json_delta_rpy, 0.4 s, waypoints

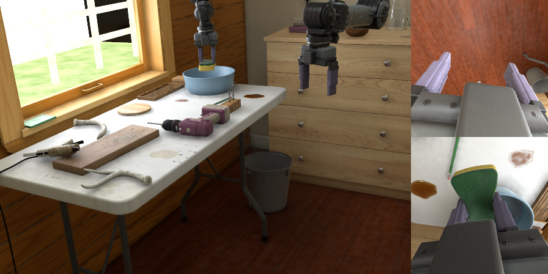R 481 -378 908, 0 0 -100, 73 -68 0, 43. L 644 400 962, 0 0 -100, 0 -100 0, 94. Base. Camera 1728 1377 1362, -53 -77 -35, -81 59 -7

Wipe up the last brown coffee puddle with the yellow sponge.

{"right": {"position": {"x": -10.7, "y": 6.3, "z": -2.0}, "rotation": {"roll": 0.0, "pitch": 0.0, "yaw": -1.0}, "grip": 0.44}, "left": {"position": {"x": 0.1, "y": 0.2, "z": 0.2}}, "base": {"forward": 0.3, "left": 0.3, "turn_left": 0.0}}
